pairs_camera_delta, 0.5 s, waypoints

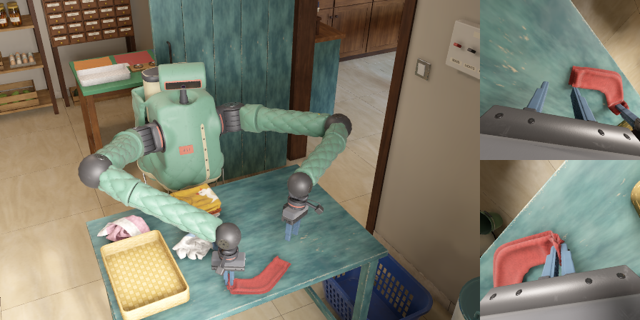R -38 422 1670, 1 84 54, -100 -3 6, 7. L 191 274 1769, -9 91 41, -59 28 -76, 44. Base. Camera 1282, -1 -84 -54

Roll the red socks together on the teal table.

R: position x=+13 y=-10 z=-7 rotation rx=+1.1 ry=-10.3 rz=+15.1 grip=-1 | L: position x=+0 y=+0 z=+0 | base forward=+0 left=+0 turn_left=+0.0
